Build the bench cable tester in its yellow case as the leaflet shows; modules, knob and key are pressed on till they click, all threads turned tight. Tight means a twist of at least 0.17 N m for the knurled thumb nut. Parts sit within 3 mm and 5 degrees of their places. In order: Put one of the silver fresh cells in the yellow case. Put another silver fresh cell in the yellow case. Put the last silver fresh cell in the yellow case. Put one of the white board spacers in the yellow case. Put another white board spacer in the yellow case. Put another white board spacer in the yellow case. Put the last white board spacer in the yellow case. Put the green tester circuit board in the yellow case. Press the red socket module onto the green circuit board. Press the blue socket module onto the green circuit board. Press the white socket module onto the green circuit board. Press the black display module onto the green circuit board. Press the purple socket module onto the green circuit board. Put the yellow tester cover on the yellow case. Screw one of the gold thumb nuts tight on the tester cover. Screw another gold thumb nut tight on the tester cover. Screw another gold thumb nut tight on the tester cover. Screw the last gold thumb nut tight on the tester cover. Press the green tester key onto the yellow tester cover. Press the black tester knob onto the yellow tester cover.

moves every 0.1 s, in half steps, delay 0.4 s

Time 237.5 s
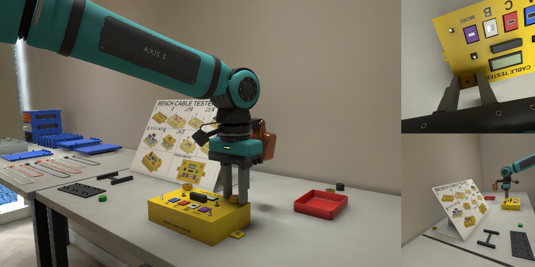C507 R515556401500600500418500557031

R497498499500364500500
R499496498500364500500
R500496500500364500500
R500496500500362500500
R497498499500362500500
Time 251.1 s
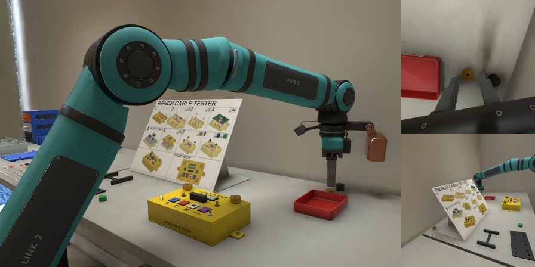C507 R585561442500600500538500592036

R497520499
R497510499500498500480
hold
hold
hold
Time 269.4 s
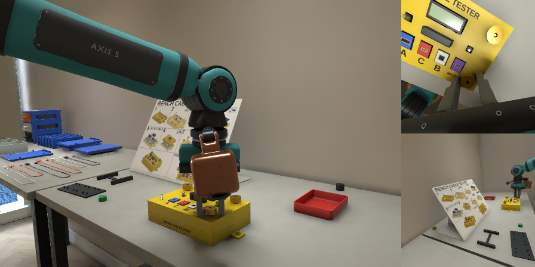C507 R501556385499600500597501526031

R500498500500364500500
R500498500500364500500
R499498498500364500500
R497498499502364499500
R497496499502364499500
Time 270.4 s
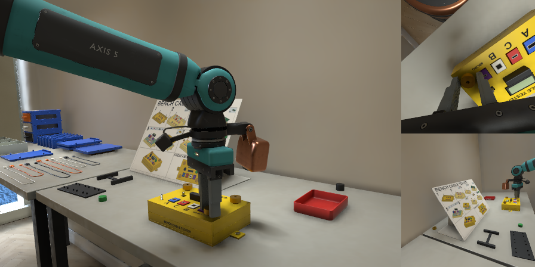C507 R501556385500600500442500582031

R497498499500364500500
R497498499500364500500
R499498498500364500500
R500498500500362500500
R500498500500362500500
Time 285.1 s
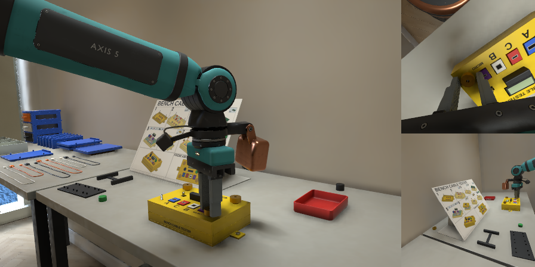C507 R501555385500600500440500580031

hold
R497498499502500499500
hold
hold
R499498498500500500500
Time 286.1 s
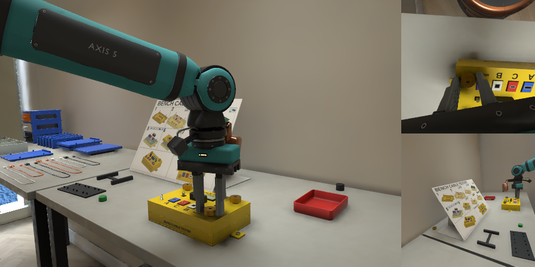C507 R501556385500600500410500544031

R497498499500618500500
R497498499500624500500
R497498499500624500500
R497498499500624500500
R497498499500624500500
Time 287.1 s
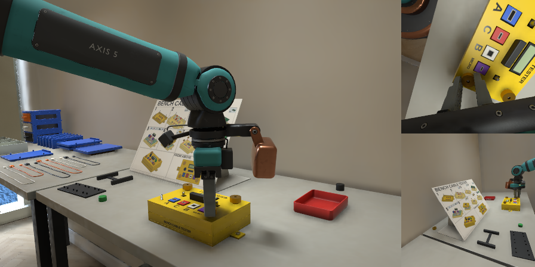C507 R501556385500600500526500597022

hold
R499498498
hold
R499498498500516500500
R499498498500554500500
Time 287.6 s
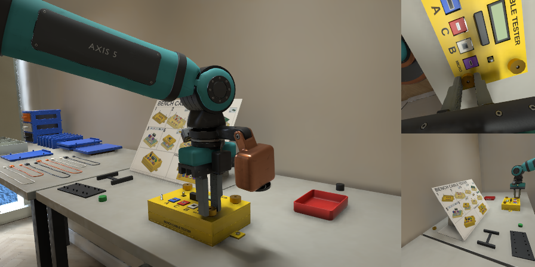C507 R501556385500600500575500566022

R499498498500596500500
R497498499500624500500
R497496499500620500500
R497496499501584502500
hold
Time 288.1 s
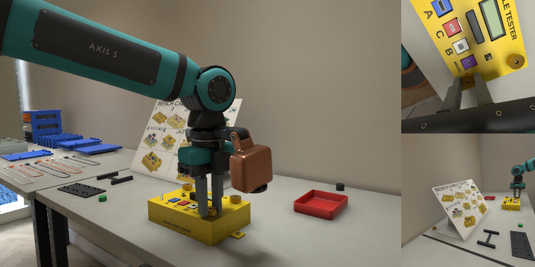C507 R501556385500600500589500546024

hold
R497498499500504500500
hold
hold
R497498499500502500510
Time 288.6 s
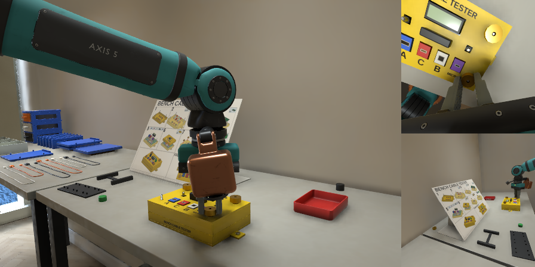C507 R501556385500600500600500493022

R497498499500502500509
hold
R500498500
R500494500
R500484500
R493474505500498500500
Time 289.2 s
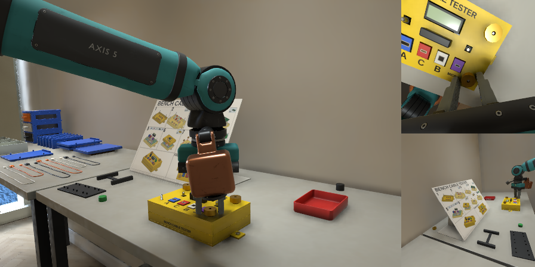C507 R501556385500600500600500492031

R481470517497492499500
R465474538494480500505
R447482565489466500500
R432490592485454499500
R425496611484446497500
R424498622484440497500
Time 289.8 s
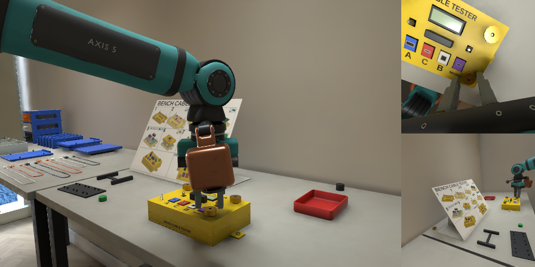C507 R500552387500600500600500494031

R424498626484438497500
R424498628483438495500
R425498630485438493500
R427498631486438490500
R427498631486438490500
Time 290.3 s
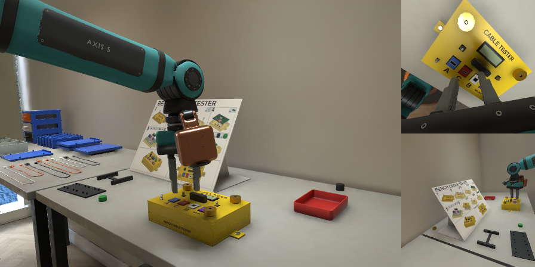C507 R486550407504599489596499529036

R428498633488438489500
R428498633490438489500
R429498635491438486500
R429496635493438486500
R429496637495436485500
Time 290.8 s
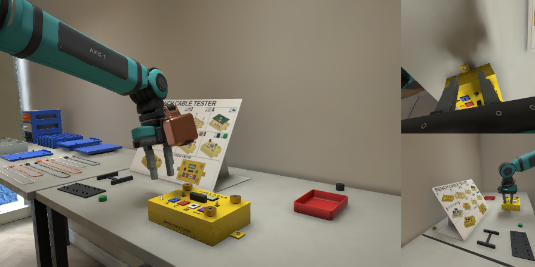C507 R470550435518597481573500568036

R429496637495436485500
R428498638496436482500
R428498640498438482500
R428498640500438483500
R428496640502438482500
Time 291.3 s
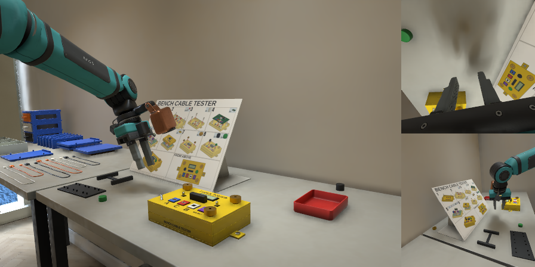C507 R455550464535593487535500594036

R426494640505438483500
R427496642507436483500
R427494642507436483500
R432494645509438484500
R438496649509440484500
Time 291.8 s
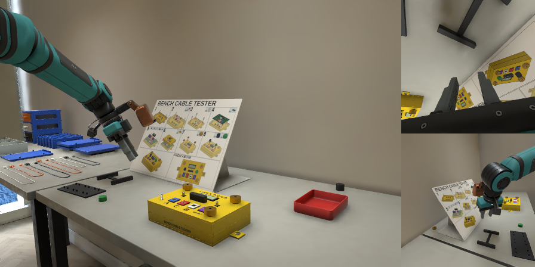C507 R440549494550587504490501600036

R456496653510444486500
R478496656511452488500
R509496654511462490500
R538496650512476492500
R562496641510488492500
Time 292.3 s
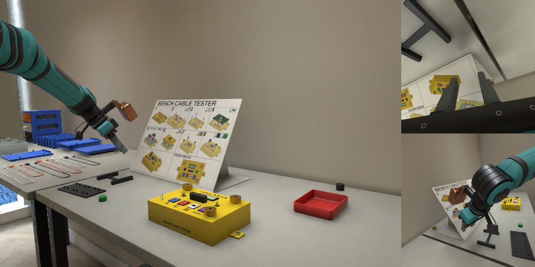C507 R425549525552580531448501585036

R581494633510504492500
R599494618508524493500
R614494596506546494500
R625496554504568494500
R629496510502584495500
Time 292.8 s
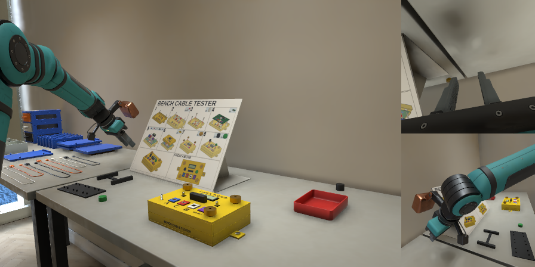C507 R429549557549574546431500572036

R629496468502592495500
R621496447502594495500
R611504442500592494500
R593516450498584494500
R568544470499566496500
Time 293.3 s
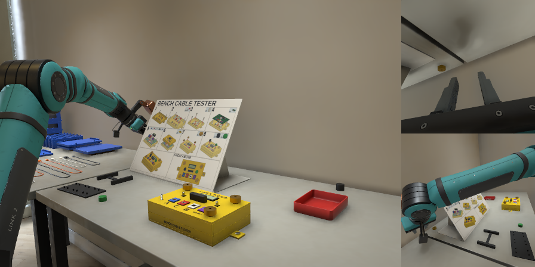C507 R452548571566571525465500594036

R544560487499546496500
R524558496499526498500
R512542498
R505520496
hold
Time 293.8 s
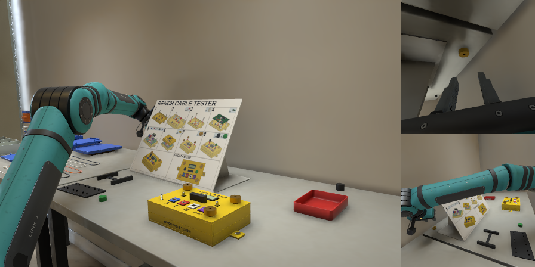C507 R472553562571569484523499597036

hold
hold
hold
hold
hold
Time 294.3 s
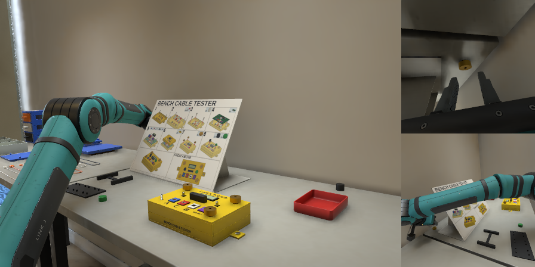C507 R474560562570568478531500595036

hold
R501494496
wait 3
R499510498
R499522496
R499534496
R501532496
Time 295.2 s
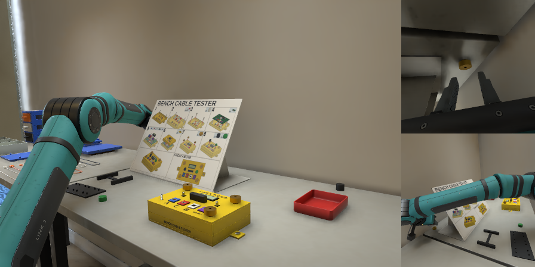C507 R475560562570568478531500595036

R501522496
R501508497500500500479
R499500498
hold
hold
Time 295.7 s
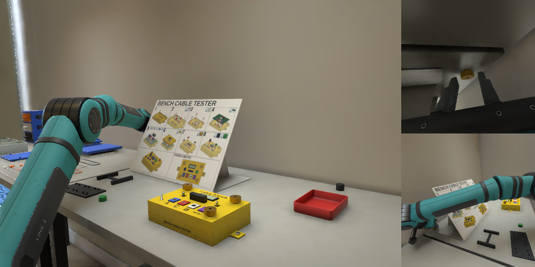C507 R475566562570568478531500595036

R499494498
R499486498
R499470498500498500504
R497440497
R489416498500492500500
R468406500501480502500
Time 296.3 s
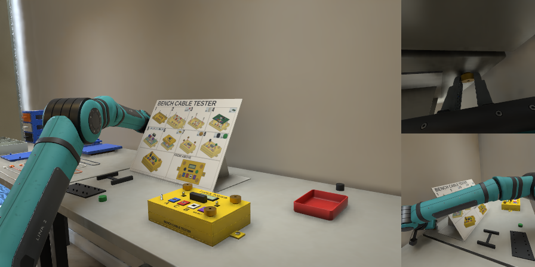C507 R475566562570568477531500595022

R445414507501462502500
R414436513501440504500
R389464516501424504500
R366484505502418506500
R357494485500418506500
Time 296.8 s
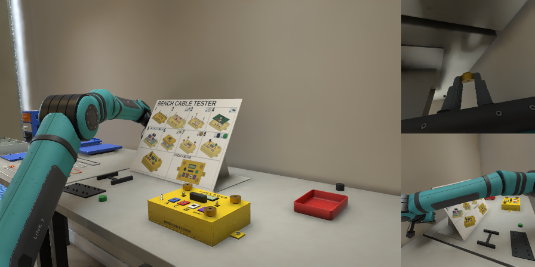C507 R470552563571569484521501598022

R363496453501424508500
R374498424498428507500
R393498395498436507500
R407498380498444507500
R433498364498458505500
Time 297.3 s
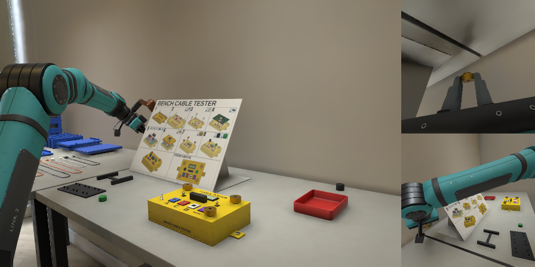C507 R444547562567571523466501594022

R460498355499472504500
R493498348499492503500
R520498347501512502500
R540498348500528500500
R549498349499536498500
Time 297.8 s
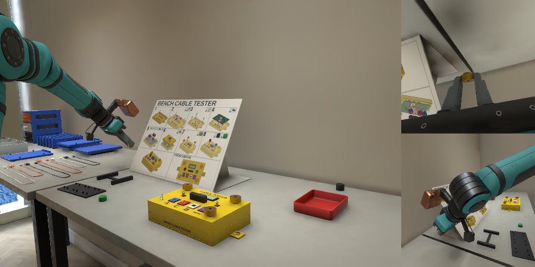C507 R426547538551573545433500574022

R555496347499542498500
R556496347501544497500
R561496347501546497500
R563498348499546496500
R566498350499548496500
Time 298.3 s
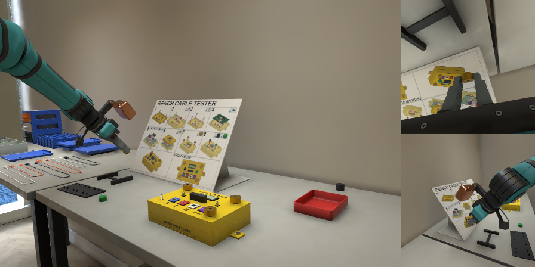C507 R433547506558573537446500584022

R566498350499548496500
R566496350499548496500
R566496350499548496500
R566496350499548496500
R566496350499550496500
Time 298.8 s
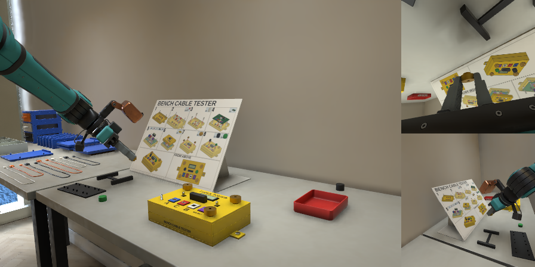C507 R448547472569571515479499598022

R566496350499550496500
R564498350499550496500
R562498351499548496500
R560498356499546496500
R552502371499540496500
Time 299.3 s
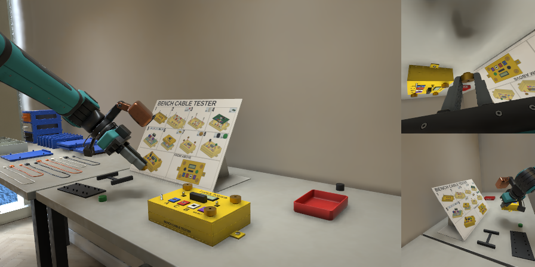C507 R461547443571570493510500599022

R543506392497534499500
R529510426497524499500
R518510454497516499500
R507508478499508498500
hold
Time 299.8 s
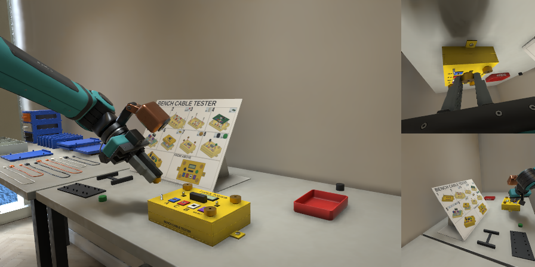C507 R473548415567569472540500592022

hold
hold
hold
hold
R500498500
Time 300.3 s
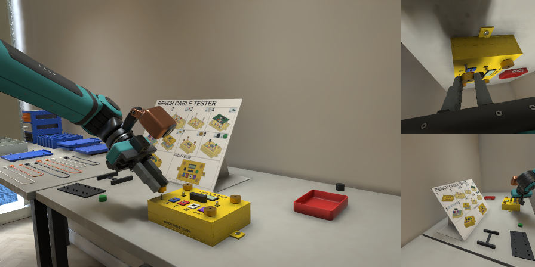C507 R475550409565568466546500589022

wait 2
R499502498
R499504498
R499508498
R499508498
R499508498
R499510498
R499510498
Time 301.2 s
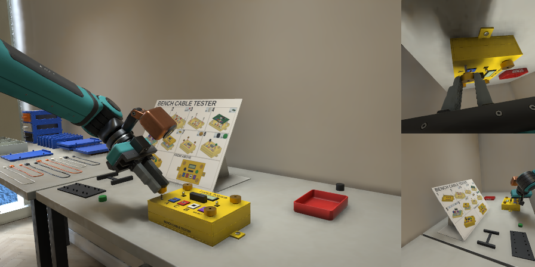C507 R475551409565568466546500589022

R499510498
R499506498
hold
hold
R500500500500500500510
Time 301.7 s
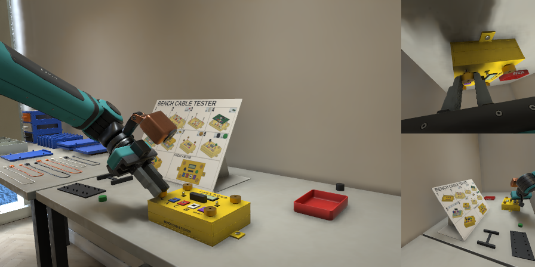C507 R475553409565568466546500589022

R500500500500500500509
hold
hold
R499498496504500505500
R499502496514500527500
R499506496527500554500
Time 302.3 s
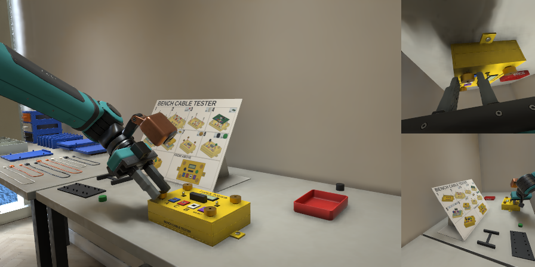C507 R475554409565568466546500589031

R497506499538500573500
R496502501543500580500
R495500504545500580500
R495496504542498577500
R497494503530484555500
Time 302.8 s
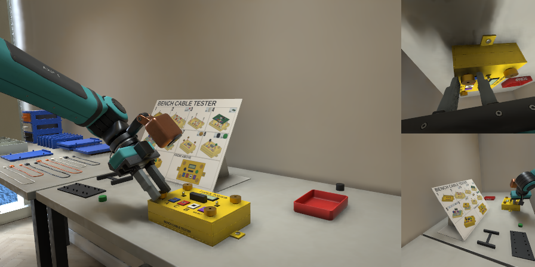C507 R475555409551582473546501589031

R498494501514462529500
R498496501503426509500
R497498499500394500500
R497498499500370500500
R497498499500362500500
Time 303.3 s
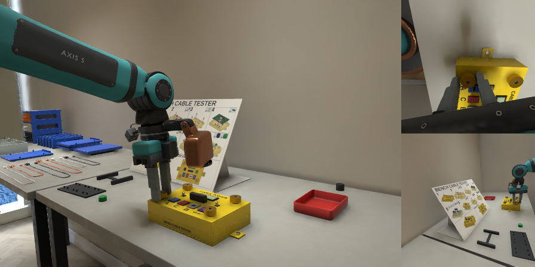C507 R475555409501600499542500591031

R497498499500360500500
R499498498500360500500
R499498498500360500500
R499498498500360500500
R497498499500360500500
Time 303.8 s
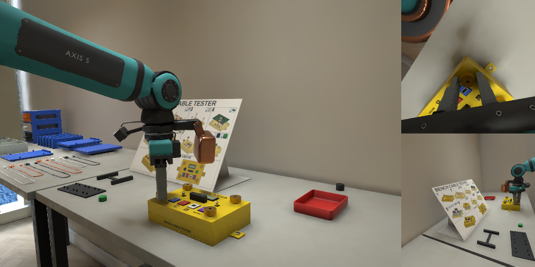C507 R475555410500600500462500593031

R497498499500362500500
R499498498500362500500
R499498498501362502500
R500498500501360502500
R500498500501360502500
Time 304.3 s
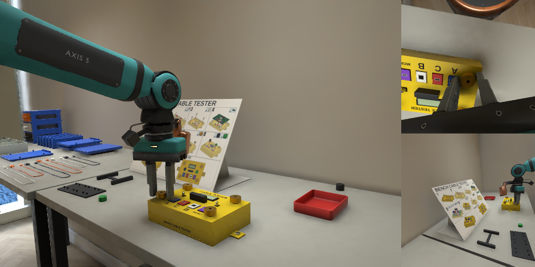C507 R475555410500600499401500515031

R500498500500360500500
R499498498500360500500
R497498499500360500500
R497498499500362500500
R499498498500362500500
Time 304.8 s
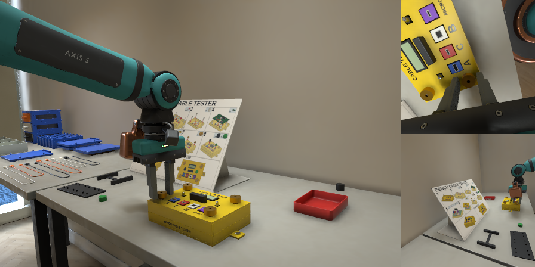C507 R475555410500600500436500423031

R499498498500368500500
R499498498500406500500
R497498499499450498500
hold
hold
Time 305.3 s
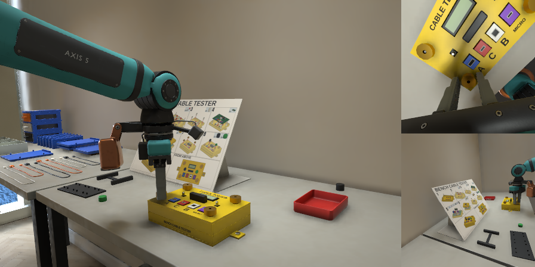C507 R475555410500600500542500409031

R500498500
hold
hold
R499498498500500500485
hold
